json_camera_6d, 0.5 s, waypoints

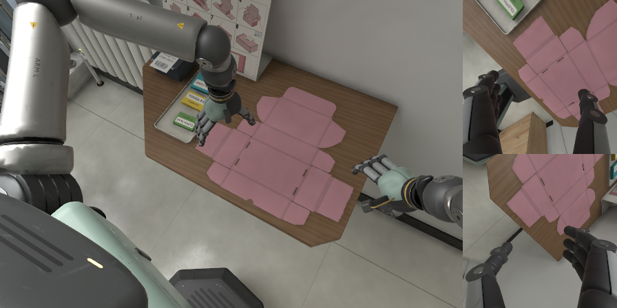R 337 75 752, -10 0 100, -43 -90 -4, 86, tips 0 -56 145, 23 47 146, 0 47 146, -23 47 146. L -16 -71 864, 5 47 88, 96 -27 9, 126, tips 0 76 145, 23 -74 147, 0 -74 147, -23 -74 147. Base. Camera 913, -6 -47 -88
{"right": {"position": [0.337, 0.075, 0.752], "rotation": [-0.899, 0.429, -0.089, -0.428, -0.903, -0.037], "gripper": 0.086, "thumb": [0.000, -0.056, 0.145], "index": [0.023, 0.047, 0.146], "middle": [0.000, 0.047, 0.146], "ring": [-0.023, 0.047, 0.146]}, "left": {"position": [-0.016, -0.071, 0.864], "rotation": [-0.277, -0.842, 0.463, 0.960, -0.267, 0.090], "gripper": 0.126, "thumb": [0.000, 0.076, 0.145], "index": [0.023, -0.074, 0.147], "middle": [0.000, -0.074, 0.147], "ring": [-0.023, -0.074, 0.147]}, "base": [0.000, 0.000, 0.000]}

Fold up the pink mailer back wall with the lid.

{"right": {"position": [0.324, 0.006, 0.862], "rotation": [-0.979, 0.202, -0.026, -0.182, -0.927, -0.328], "gripper": 0.062, "thumb": [0.000, -0.043, 0.145], "index": [0.023, 0.038, 0.146], "middle": [0.000, 0.038, 0.146], "ring": [-0.023, 0.038, 0.146]}, "left": {"position": [-0.052, -0.081, 0.962], "rotation": [-0.779, -0.535, 0.327, 0.625, -0.704, 0.337], "gripper": 0.126, "thumb": [0.000, 0.076, 0.145], "index": [0.023, -0.074, 0.147], "middle": [0.000, -0.074, 0.147], "ring": [-0.023, -0.074, 0.147]}, "base": [0.000, 0.000, 0.000]}
